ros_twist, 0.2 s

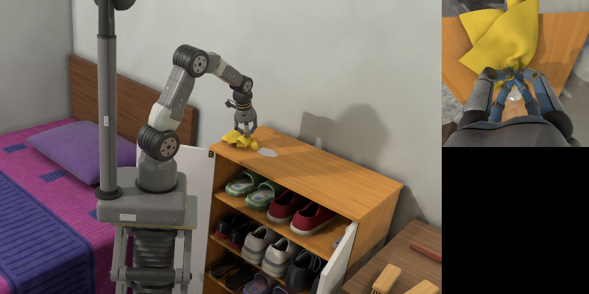R 310 -327 525, 22 -24 -95, -7 -97 23, 2, tips 0 -13 123, 7 0 122, 0 3 119, -7 0 121. Camera -1380 -77 1279, 90 -8 -44, -4 -99 9

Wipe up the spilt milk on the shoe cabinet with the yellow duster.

twist: {linear: {x: -0.002, y: -0.001, z: -0.008}, angular: {x: 0.00, y: 0.00, z: 0.00}}
gripper: {position: 0.000}
thumb: {thumb_x: 0.000, thumb_y: 0.000, thumb_z: 0.000}
index: {index_x: 0.000, index_y: 0.000, index_z: 0.000}
middle: {middle_x: 0.000, middle_y: 0.000, middle_z: 0.000}
ring: {ring_x: 0.000, ring_y: 0.000, ring_z: 0.000}
